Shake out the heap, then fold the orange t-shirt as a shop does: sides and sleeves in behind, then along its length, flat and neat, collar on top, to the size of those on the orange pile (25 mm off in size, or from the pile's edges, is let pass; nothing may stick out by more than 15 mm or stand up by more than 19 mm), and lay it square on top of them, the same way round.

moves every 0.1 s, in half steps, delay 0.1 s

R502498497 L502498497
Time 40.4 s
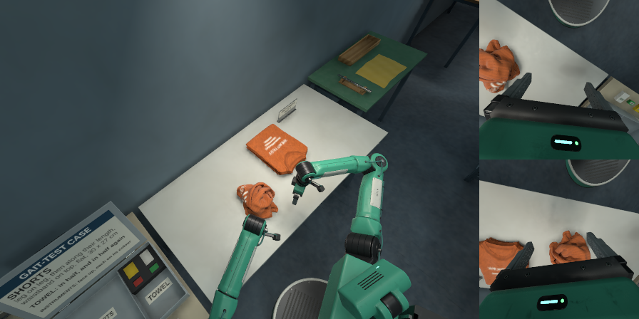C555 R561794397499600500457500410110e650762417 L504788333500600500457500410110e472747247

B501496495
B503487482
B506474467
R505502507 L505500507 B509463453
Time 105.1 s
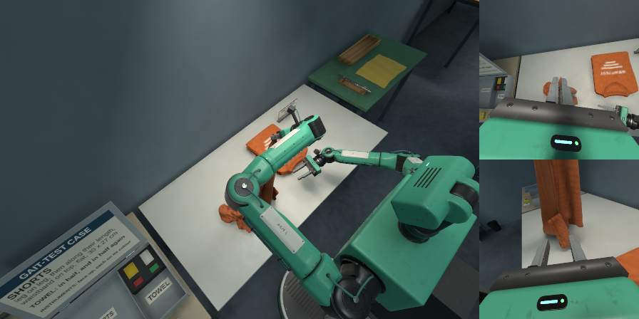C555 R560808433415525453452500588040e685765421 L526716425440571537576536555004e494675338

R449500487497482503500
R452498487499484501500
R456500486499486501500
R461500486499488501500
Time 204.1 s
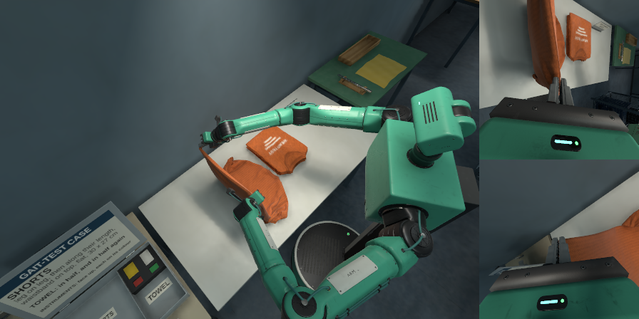C555 R436755447430570515570561537003e564725468 L505755372517576562573448544004e533682258

R496510493 L495510491501502502500
R498506494500502500500 L497506495
R501504496 L499504496
R501502498 L501502498
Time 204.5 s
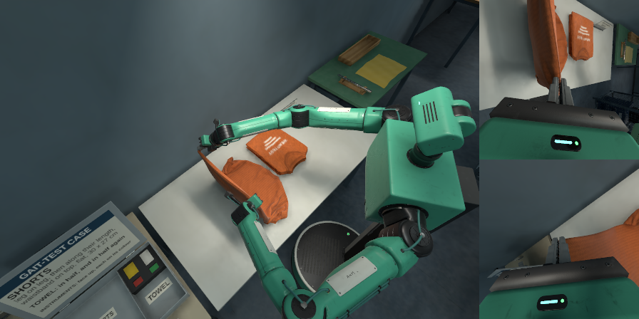C555 R435758445431571515570561536003e563725465 L504758370517576563574448543004e533683258

hold
hold
hold
hold
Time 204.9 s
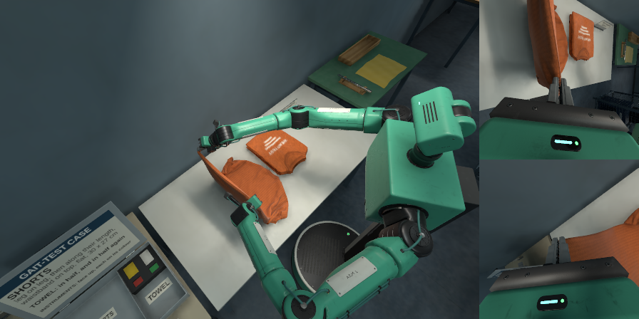C555 R435758445431571516570561536003e562726465 L503758370517576563574448543004e533684258

hold
R503496505 L503496505
R504496507 L504496507
hold
R505498503
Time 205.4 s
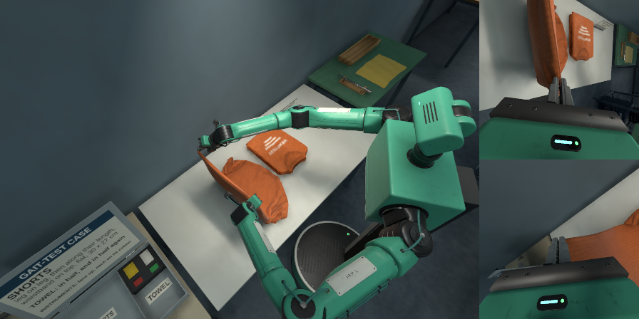C555 R435758445431571516570561536003e562725465 L503758371517576563574448543004e533683258

hold
hold
L504498501
R505498503
R507498504 L507498502 B501501500
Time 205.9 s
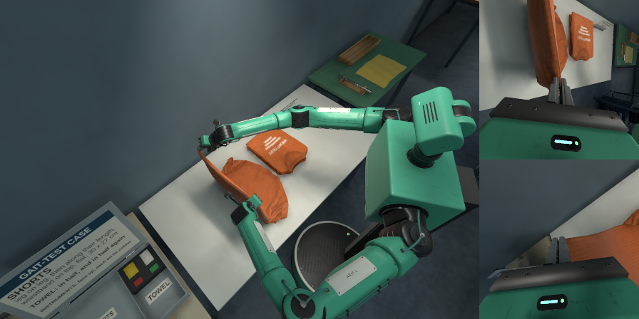C555 R435758445431571515570561536003e563726466 L504758371517576563574448543004e533683258

R509498504 L507498504 B502502500
R509498504 L507498504 B502503500
R509498504 L510498506 B503503500
R512496505 L512498505 B503504500
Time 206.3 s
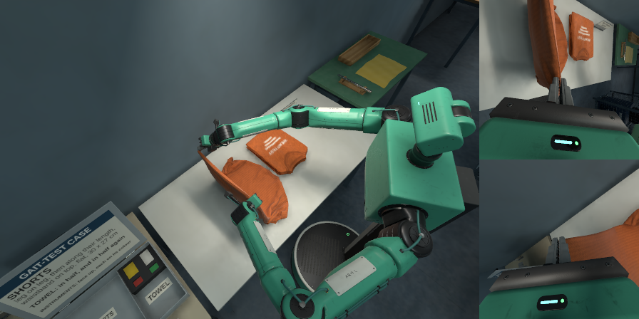C555 R435758446431571515570561536003e562726467 L504758371517576563574448543004e531683258

R512496507 L512498507 B504505500
R515498508 L514498507 B504505499
R515498508 L515498508 B505505499
R515498510 L515498510 B505506500
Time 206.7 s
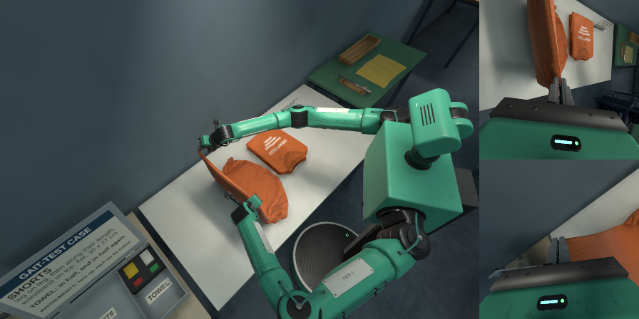C555 R435758446431571516571561536003e562727468 L504758371517576563574448543004e529683257

R517496510 L518496512 B505507500
R519498509 L519498509 B506507500
R519498509 L519498509 B507507500
R520498511 L520498511e495490512 B507508499
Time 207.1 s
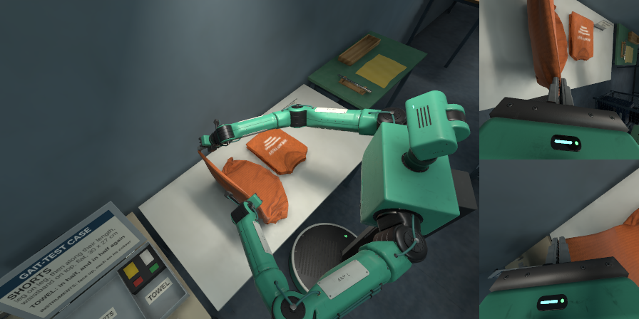C555 R435758445431570516570561536003e561728470 L504758371517576563574448543004e525681256

R520498513498500499500 L520498513 B507509499
R523498515 L525498514 B508510500
R525496514 L526498514 B508510500
R524498512 L524498512 B508510499
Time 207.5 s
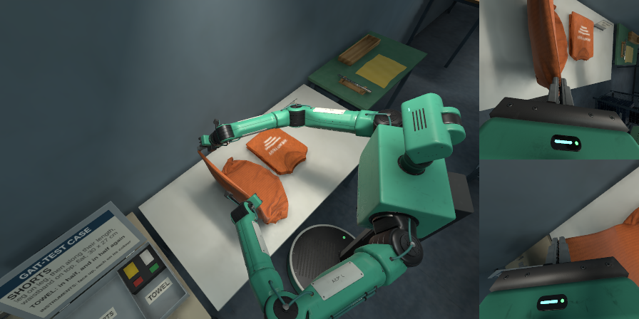C555 R435758446431571515571561535003e560729472 L504758371517576562574448543004e520679255

R525498514e512498520 L525498514 B509510499
R525498516 L528498517 B509511500
R525498516 L526498518 B509511500
R526498514 L527496515 B510511499
